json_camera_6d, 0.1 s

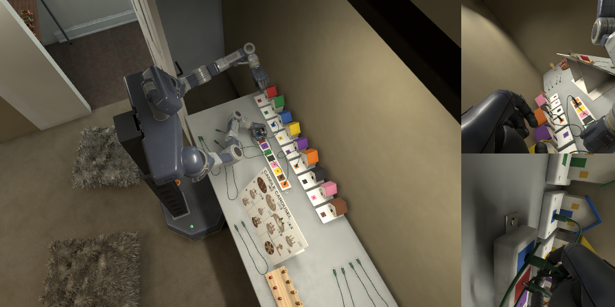R 203 -84 1781, 46 87 18, 79 -49 37, 1, tips 16 34 106, 20 56 109, 7 45 63, -10 43 56, -22 41 51. L 168 -350 1649, 21 80 56, -31 -49 81, 12, tips 18 -28 106, 18 -65 107, 7 -44 75, -10 -41 66, -21 -39 59. Base. Camera 1607, -3 -45 -89
{"right": {"position": [0.203, -0.084, 1.781], "rotation": [-0.411, 0.033, 0.911, 0.786, -0.494, 0.372], "gripper": 0.001, "thumb": [0.016, 0.034, 0.106], "index": [0.020, 0.056, 0.109], "middle": [0.007, 0.045, 0.063], "ring": [-0.010, 0.043, 0.056], "little": [-0.022, 0.041, 0.051]}, "left": {"position": [0.168, -0.350, 1.649], "rotation": [-0.926, 0.349, -0.145, -0.312, -0.489, 0.815], "gripper": 0.012, "thumb": [0.018, -0.028, 0.106], "index": [0.018, -0.065, 0.107], "middle": [0.007, -0.044, 0.075], "ring": [-0.010, -0.041, 0.066], "little": [-0.021, -0.039, 0.059]}, "base": [0.000, 0.000, 0.000]}

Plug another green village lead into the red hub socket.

{"right": {"position": [0.201, -0.084, 1.784], "rotation": [-0.419, -0.045, 0.907, 0.781, -0.528, 0.335], "gripper": 0.000, "thumb": [0.018, 0.043, 0.103], "index": [0.020, 0.047, 0.104], "middle": [0.007, 0.045, 0.063], "ring": [-0.011, 0.043, 0.056], "little": [-0.021, 0.042, 0.052]}, "left": {"position": [0.168, -0.350, 1.649], "rotation": [-0.926, 0.349, -0.145, -0.311, -0.489, 0.815], "gripper": 0.012, "thumb": [0.018, -0.027, 0.106], "index": [0.018, -0.065, 0.107], "middle": [0.007, -0.044, 0.074], "ring": [-0.011, -0.040, 0.066], "little": [-0.022, -0.039, 0.060]}, "base": [0.000, 0.000, 0.000]}
